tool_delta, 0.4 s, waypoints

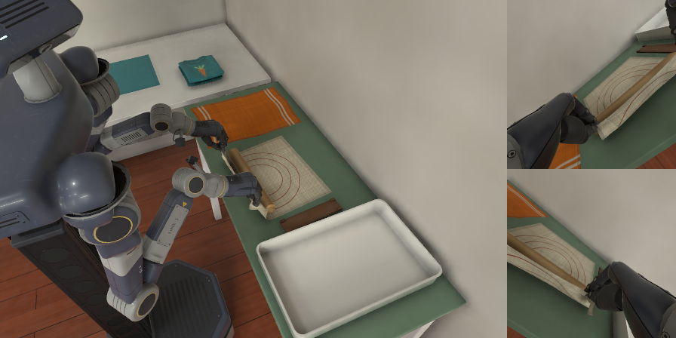R -55 796 646, 24 96 12, 87 -26 42, 0, tips 13 53 121, 22 52 126, 3 53 128, -13 47 122, -28 49 109. L -157 802 869, 25 96 7, -92 27 -29, 0, tips 13 -46 123, 21 -49 125, 4 -49 126, -12 -47 122, -27 -49 110. Base. Camera 1681, -4 72 69, 100 6 0

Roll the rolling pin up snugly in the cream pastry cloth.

R499547513526500500500t508533477i495473486m503483490r500500500l500500500 L493459514473499492500t509462475i497526486m501513493l500499500 B500500500
